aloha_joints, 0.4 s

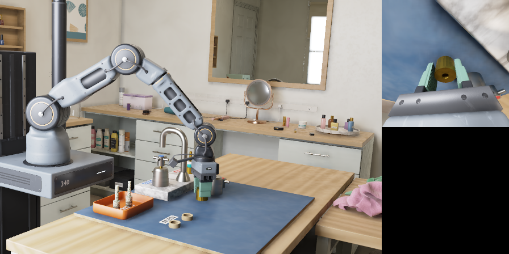R joints -25 48 89 0 42 -22, 524 216 38, 0 0 -100, -74 68 -1, 39. Torso joints 524. Base. Camera 1169 -1075 470, -47 87 -15, 87 48 5
[-0.437, 0.840, 1.560, -0.007, 0.738, -0.384, 0.41, 0.524, 0.000, 0.000, 0.000]

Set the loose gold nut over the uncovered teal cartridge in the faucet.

[-0.443, 0.765, 1.565, -0.007, 0.808, -0.378, 0.31, 0.524, 0.000, 0.000, 0.000]
